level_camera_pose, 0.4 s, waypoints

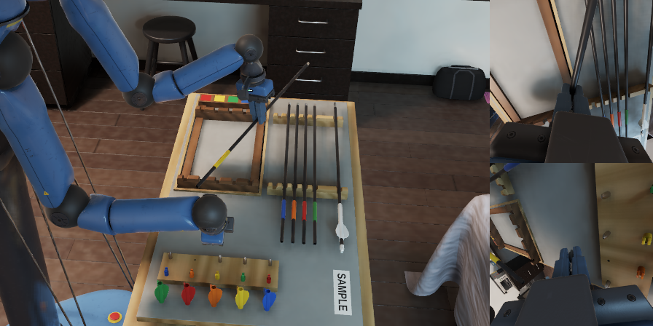R -53 1119 1185, 4 80 60, -7 60 -80, 8. L 56 1054 1588, 15 99 -1, 86 -13 -49, 8. Base. Camera 1229, 1 61 79, 100 -1 0
R487780546504580560493560420008 L514764647515599499586487451008 B500500500

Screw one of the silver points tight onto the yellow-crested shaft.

R493775549506558581495582442000 L514764647515599499540493409000
